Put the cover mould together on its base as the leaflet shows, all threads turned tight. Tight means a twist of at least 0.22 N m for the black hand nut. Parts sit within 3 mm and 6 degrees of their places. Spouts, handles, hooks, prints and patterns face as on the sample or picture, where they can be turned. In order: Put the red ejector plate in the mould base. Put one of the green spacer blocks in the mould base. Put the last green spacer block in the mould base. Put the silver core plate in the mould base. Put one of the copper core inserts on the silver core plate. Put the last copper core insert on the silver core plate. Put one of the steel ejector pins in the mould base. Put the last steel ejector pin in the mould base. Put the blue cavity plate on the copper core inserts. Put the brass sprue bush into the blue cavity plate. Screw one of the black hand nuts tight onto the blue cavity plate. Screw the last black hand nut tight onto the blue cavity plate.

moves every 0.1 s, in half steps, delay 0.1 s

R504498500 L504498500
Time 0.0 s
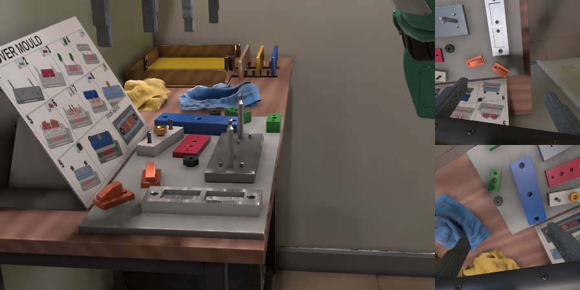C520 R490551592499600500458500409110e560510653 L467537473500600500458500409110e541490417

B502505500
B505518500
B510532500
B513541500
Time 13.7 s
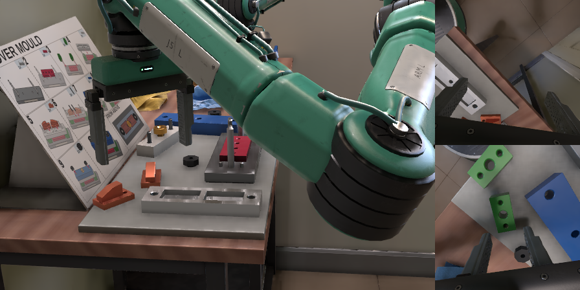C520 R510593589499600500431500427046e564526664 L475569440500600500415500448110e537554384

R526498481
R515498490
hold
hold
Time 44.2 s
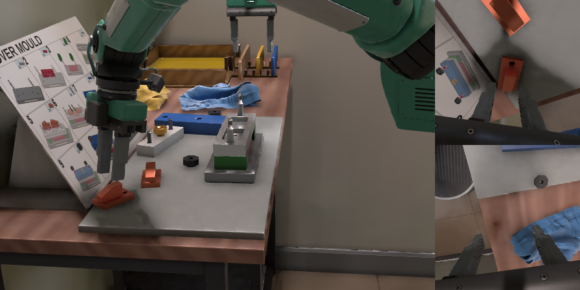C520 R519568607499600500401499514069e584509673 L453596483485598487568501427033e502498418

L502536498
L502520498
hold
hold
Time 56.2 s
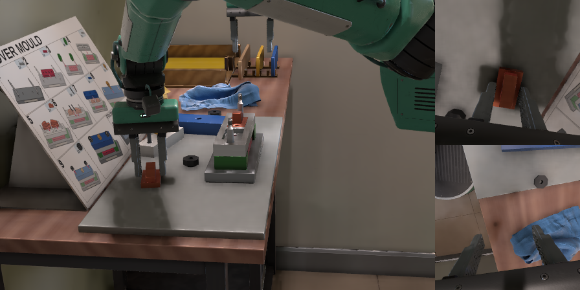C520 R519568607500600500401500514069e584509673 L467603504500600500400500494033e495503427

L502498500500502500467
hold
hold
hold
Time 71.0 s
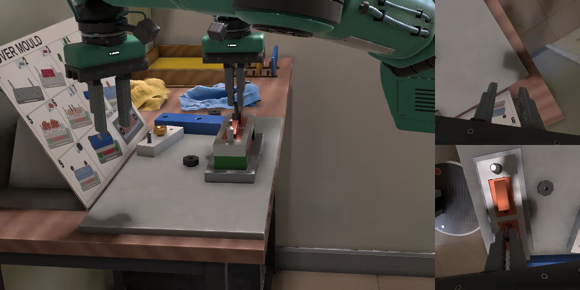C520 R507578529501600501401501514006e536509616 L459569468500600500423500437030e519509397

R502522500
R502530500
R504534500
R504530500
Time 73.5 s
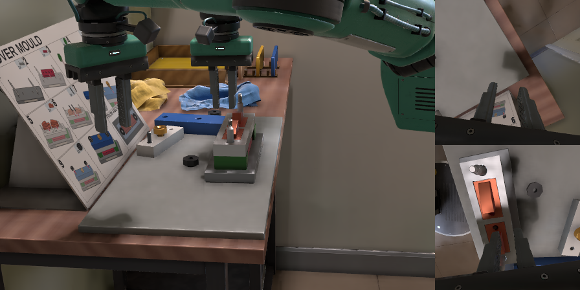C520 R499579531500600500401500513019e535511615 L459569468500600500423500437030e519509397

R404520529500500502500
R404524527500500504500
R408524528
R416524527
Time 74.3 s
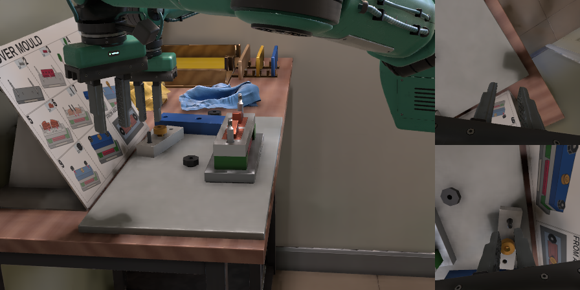C520 R464588541500600500401500513019e531523606 L459570468500600500423500437030e519509397

hold
hold
R504512500500502498500
R504524500
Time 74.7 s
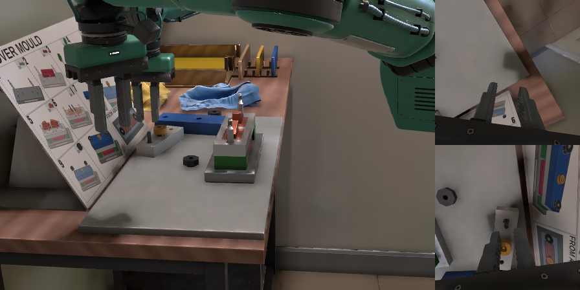C520 R463588541499600500401499514019e531523606 L459569468500600500423500437030e519509397

R504528500
R504524502
R504514500
hold
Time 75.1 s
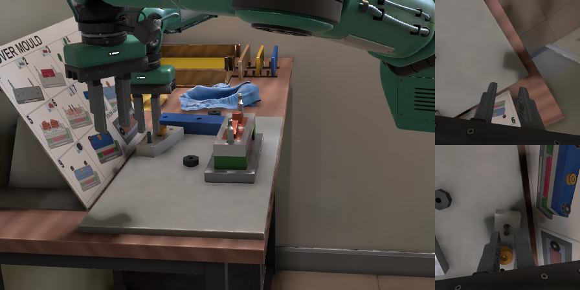C520 R463594541500600500401500514019e530527606 L459569468500600500423500437030e519509397

hold
R502498500500500500481
hold
R504498502
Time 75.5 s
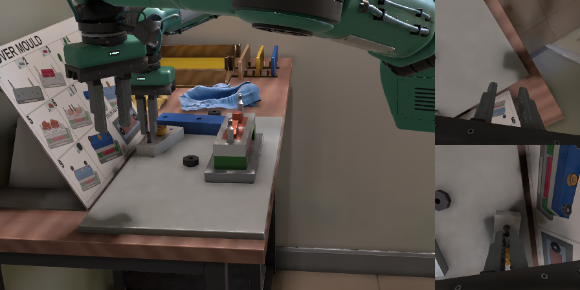C520 R463595541500600500401500514007e530527605 L459569468500600500423500437030e519509397

hold
hold
R502492500
R502486500
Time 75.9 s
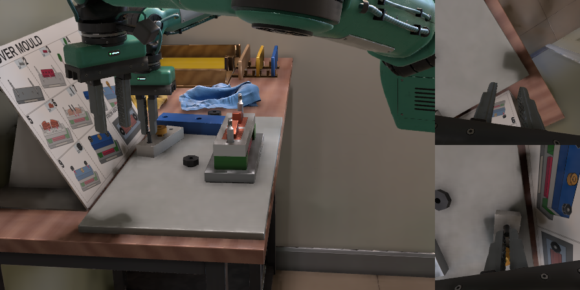C520 R463595541500600500401500514007e530527605 L459569468500600500423500437030e519509397

R504476500
R504470500
R502470502
R502476502
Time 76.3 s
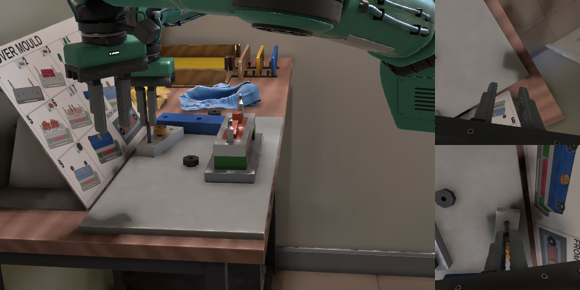C520 R463590541500600500401500514007e530525606 L459569468500600500423500437030e519509397

R504484502
hold
hold
R502498500
R504498498
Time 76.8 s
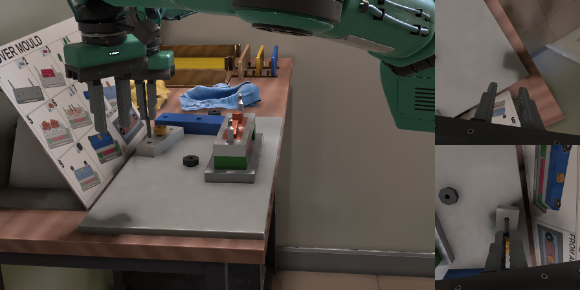C520 R463587541500600500401500514007e531523606 L459569468500600500423500437030e519509397

R515492496
R527484491
R548472483e507474511
R569464476
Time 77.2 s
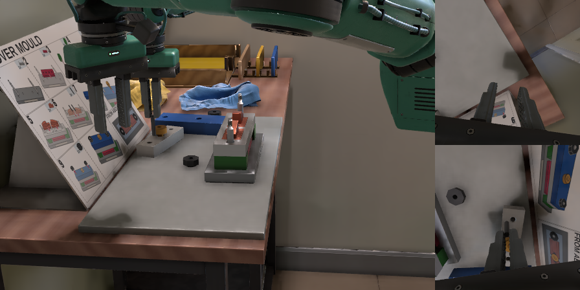C520 R467585540500600500401500514007e531522607 L459569468500600500423500437030e519509397

R582456469
R586454468
R588456468
R588458468500502500500
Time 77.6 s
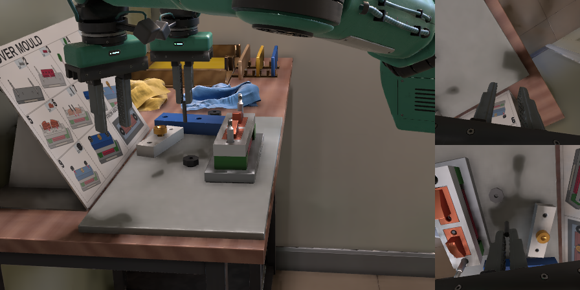C520 R484576533499600500401499514007e534513611 L459569468500600500423500437030e519509397

R586466468
R580478469502500500500
R563490477
R544504485
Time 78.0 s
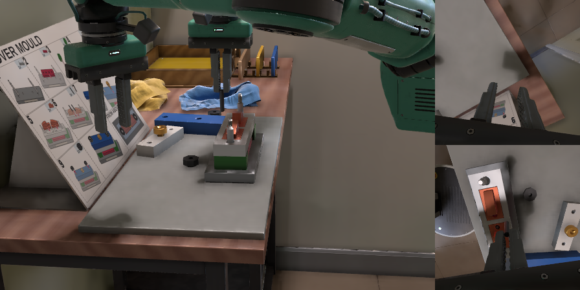C520 R502570526498600501401498515007e536506612 L459569468500600500423500437030e519509397

R523522493
R510534499
R504530500
R502522500
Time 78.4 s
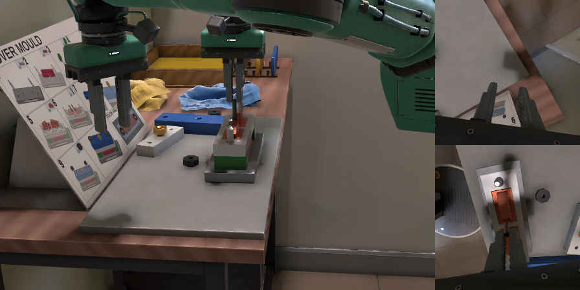C520 R506575524499600501401499515007e536507611 L459569468500600500423500437030e519509397

R502510500
Re499498494
hold
hold
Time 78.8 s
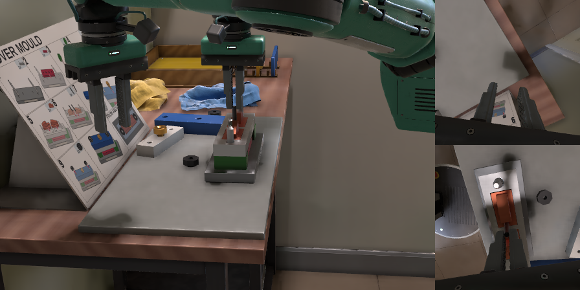C520 R506578524499600501401498515007e535508611 L459569468500600500423500437030e519509397

R502512502
R502526502500498500500
R502532500
R504532500
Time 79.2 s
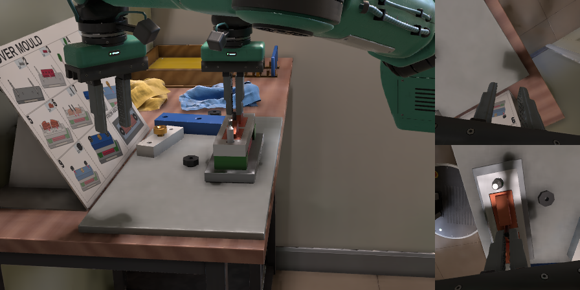C520 R506582524499600501401499514007e535509611 L459569468500600500423500437030e519509397

R504530500
R504526500
R502514502
hold
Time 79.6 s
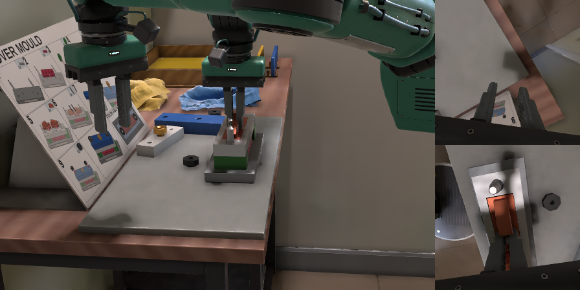C520 R506588524499600502401499514007e534513610 L459569468500600500423500437030e519509397

R504498500
hold
R504498500500500500512
hold
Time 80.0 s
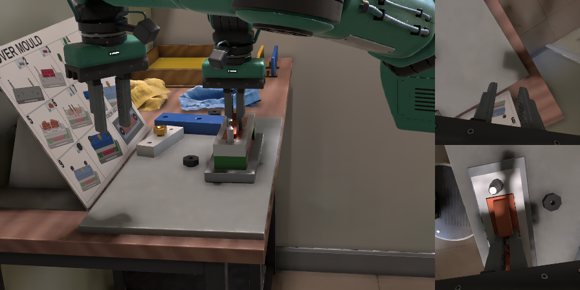C520 R506588524499600501401498514007e534513610 L459569468500600500423500437030e519509397

hold
hold
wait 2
R502484500
R502468502
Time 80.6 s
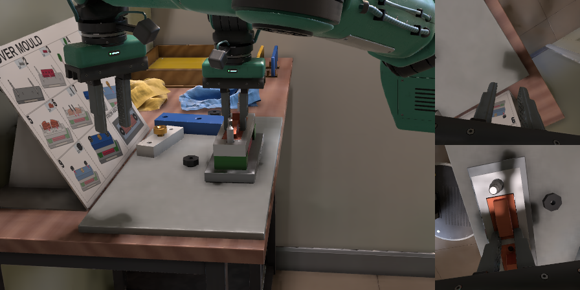C520 R506588524499600502401499514019e534513610 L459569468500600500423500437030e519509397

R499448506500496500500
R499436510498492500500
R493446523498482500500
R487464539500470500514
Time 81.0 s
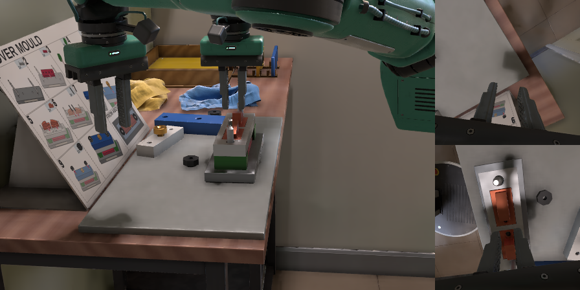C520 R505577526499600501400499509019e535509612 L459569468500600500423500437030e519509397

R481482556500456500500
R476494570500444500524
R470500581500434500500
R470504587498428500518e519522561
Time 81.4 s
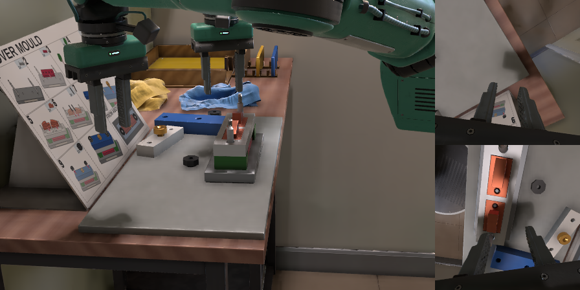C520 R500574539499600501404499473051e538510622 L459569468500600500423500437030e519509397

R469514591498424500500e521528561
R469524591500424500505
R468534589500428500500
R470540583500432500500
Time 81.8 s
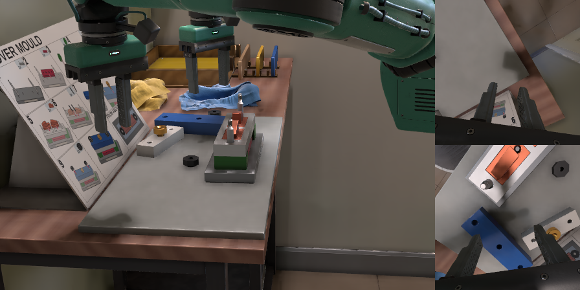C520 R493578559499600499434499425074e543516636 L459569468500600500423500437030e519509397

R476542570500442500500
R482538554500454500500
R490528537500468500500
R495516522500482500500
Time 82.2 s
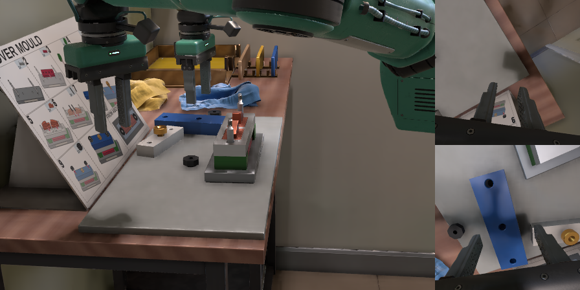C520 R487587573500600499468499405074e546525644 L459569468500600500423500437030e520509397

R499508510500492500500
hold
hold
hold
R504512500502502502500
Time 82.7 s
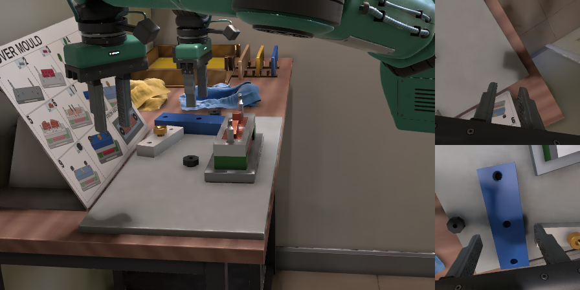C520 R486588575501600499474499403074e547526646 L459569468500600500423500437030e520509397

R506532501502502504500
R506550501
R504558500
R502550500
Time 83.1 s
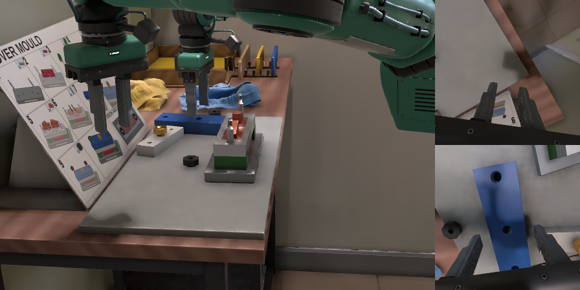C520 R487595575499600500473499404074e547530646 L459569468500600500423500437030e519509397

R502532500
R504516502
hold
hold
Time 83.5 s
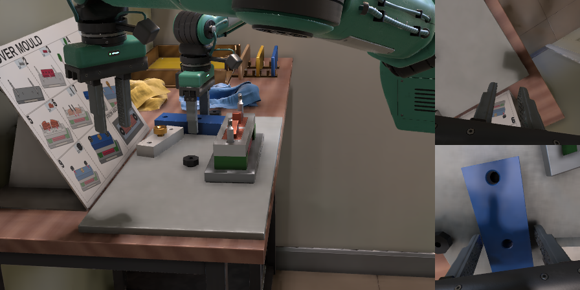C520 R487603575499600500473500404074e546534646 L459569468500600500423500437030e519509397

R502498500500500500460
R502498500500500500460
R502498500500500500460
R502498500500500500490
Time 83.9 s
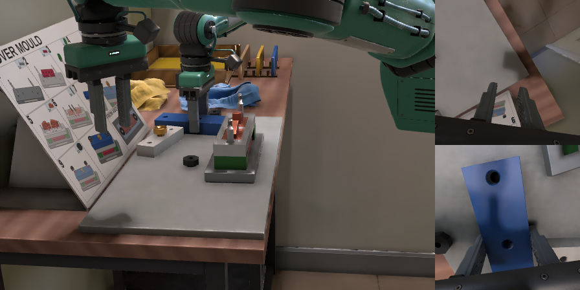C520 R487603575499600500473500404058e546534646 L459569468500600500423500437030e519509397

R502498500500500500490
R502494500500500500490
R502488500
R502476500
R502466500
R504466500e500476498
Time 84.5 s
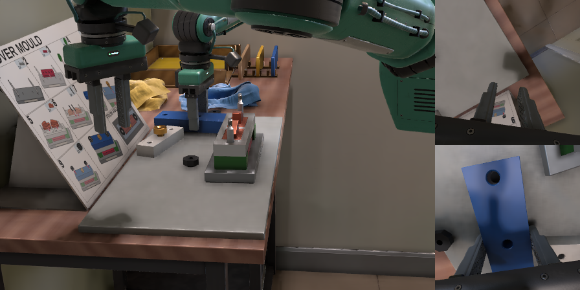C520 R486601575500600500473500404058e546533646 L459570468500600500423500437030e520509397

R504468500e500478498
R502478500
hold
hold
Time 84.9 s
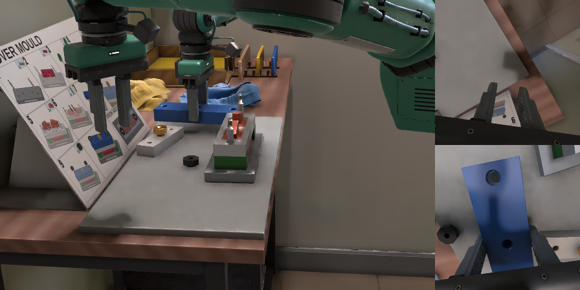C520 R487597575499600500473500404058e547530646 L459569468500600500423500437030e520509397

hold
R504478500
R504458500
R502432500
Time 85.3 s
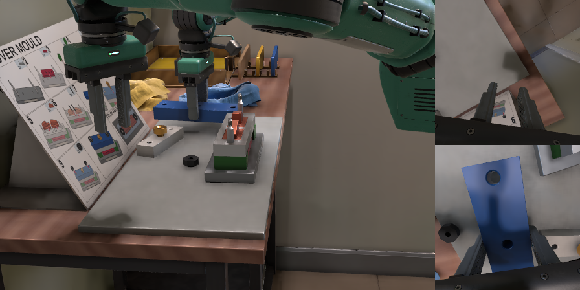C520 R487595575499600500473500404058e547529646 L459569468500600500423500437030e520509397

R504416496500504502500
R508410485502514502500
R516414470500526500500
R524436450500544500500
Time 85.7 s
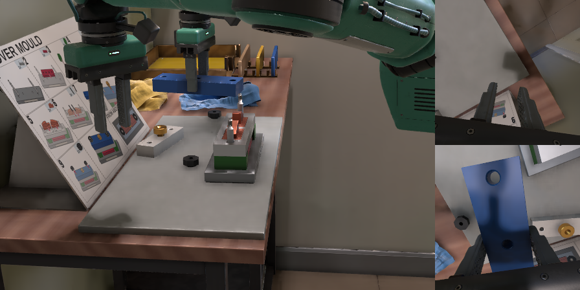C520 R488578572499600501466500406058e547521645 L459569468500600500423500437030e520509397

R530462433500558500500
R538482418502568500500
R541490408500578500500e475470441
R543494404500582500500e475468435
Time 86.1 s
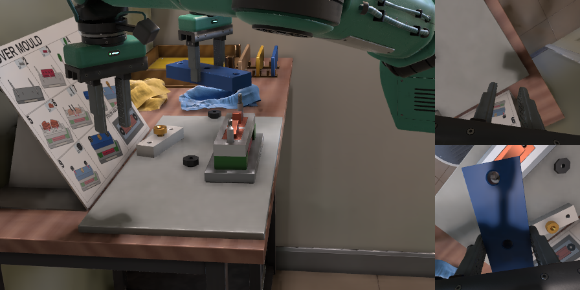C520 R494572556499600501427500432058e544514637 L459569468500600500423500437030e520509397

R543494406500582500500
R543492410500578500500
R538492420500570500500
R529494439500554500500
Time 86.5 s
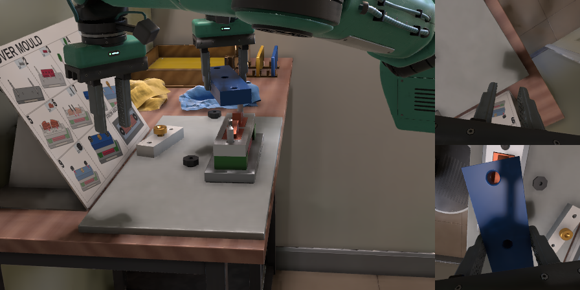C520 R503572536500600502401500487058e539507622 L459569468500600500423500437030e519509397

R521496454500540500500
R513502475500524500500
R507506491500512502500
R504504498
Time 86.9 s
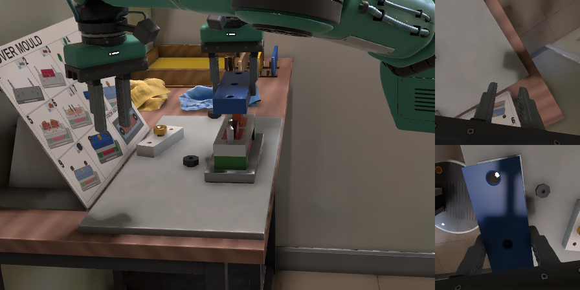C520 R506573527501600502401500513058e537505613 L459569468500600500423500437030e519509397

R504496500
hold
R504492500500500500500
hold
R502494500
R500496500498500502500
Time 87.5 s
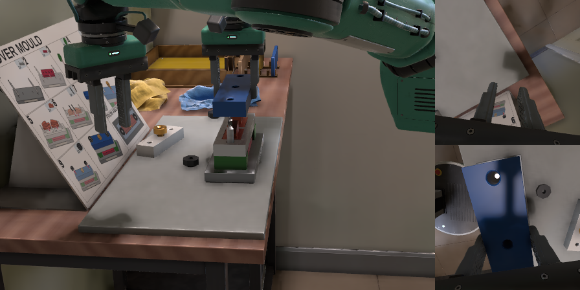C520 R507574527500600502401500514058e537505613 L459569468500600500423500437030e519509397

R502506500
R504516500
R504528500
R502532500
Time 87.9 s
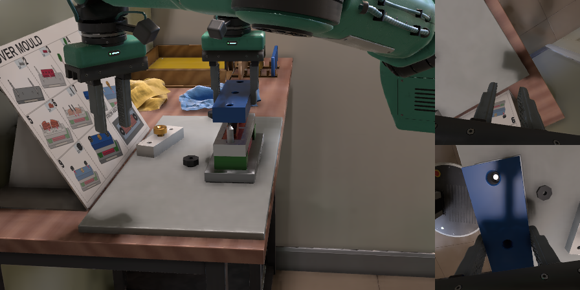C520 R506577526500600501401499514058e536506613 L459569468500600500423500437030e519509397

R502532500
R504526500
R504518500
R504512502
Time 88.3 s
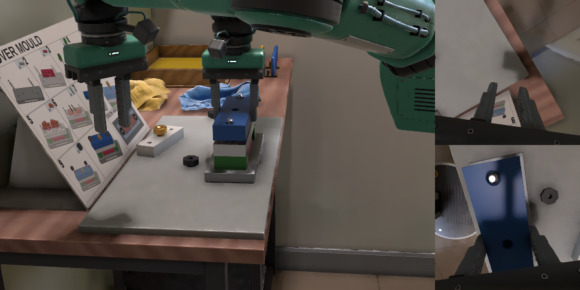C520 R506585526500600501401499514058e535511613 L459569468500600500423500437030e519509397

R504504502
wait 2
R504496500
R504498500500500500513
hold
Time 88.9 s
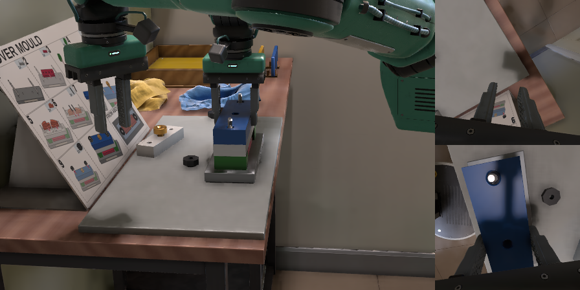C520 R506587526499600501401499514058e535512613 L459569468500600500423500437030e519509397

hold
hold
hold
hold
R502484500
